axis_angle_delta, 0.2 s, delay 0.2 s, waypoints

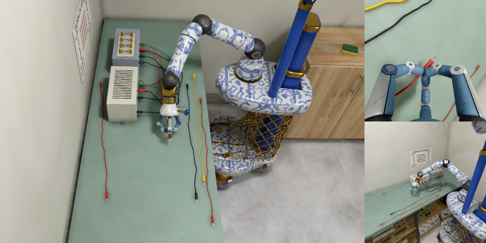R 462 466 66, -7 53 -84, 81 52 26, 3, tips 0 -12 132, 6 3 129, -8 6 131. Base. Camera 438 1528 1397, -2 -65 -76, -100 -6 7

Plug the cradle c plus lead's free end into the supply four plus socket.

position: -0.2 -2.0 1.3; rotation: 0.04 -0.02 -1.00 5.8; gripper: 0.0; thumb: 0.0 0.4 -0.2; index: -0.1 0.0 0.0; middle: 0.3 -0.3 -0.1
base: 0.0 0.0 0.0
